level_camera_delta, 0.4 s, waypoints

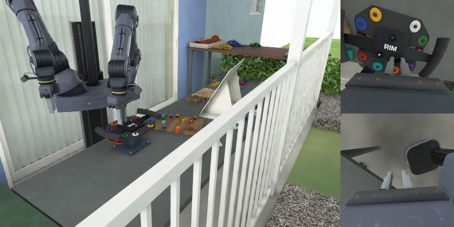R -524 439 1083, 0 100 0, -20 0 98, 27. L -207 468 1029, 0 100 0, -44 0 -90, 17. Base. Camera 597, 0 39 92, 100 0 0

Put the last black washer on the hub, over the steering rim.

R500500500500500500500 L500506500500500500483 B500500500
